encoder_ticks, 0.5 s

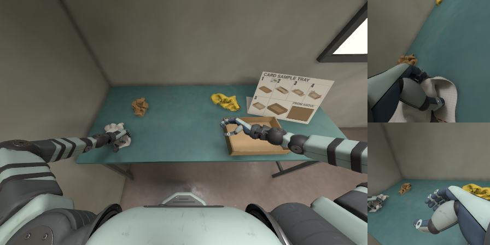R joints 132 69 7 119 -18 -14 -32, 439 -193 1043, -9 86 -50, 99 10 -1, 40, tips 13 13 104, 18 65 105, 3 66 105, -11 66 102. L joints 87 58 32 80 -14 -3 -84, 508 373 818, 11 -5 -99, -90 41 -12, 37, tips 13 -11 105, 17 -60 105, 3 -60 105, -11 -61 102. Torso joints 825. Base. Head 0 55. Camera 126 0 1547, 57 0 -82, 0 -100 0
3550,2830,2131,3397,1841,1886,1687,40,13,13,104,18,65,105,3,66,105,-11,66,102,3034,2709,2413,2962,1883,2012,1098,37,13,-11,105,17,-60,105,3,-60,105,-11,-61,102,825,0,0,2048,2048,2673

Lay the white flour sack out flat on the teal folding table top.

3550,2830,2131,3397,1841,1886,1686,40,13,13,104,18,65,105,3,66,105,-11,66,102,3034,2709,2413,2962,1883,2012,1098,17,13,-21,105,17,-50,105,3,-49,106,-11,-51,102,825,0,0,2048,2048,2673
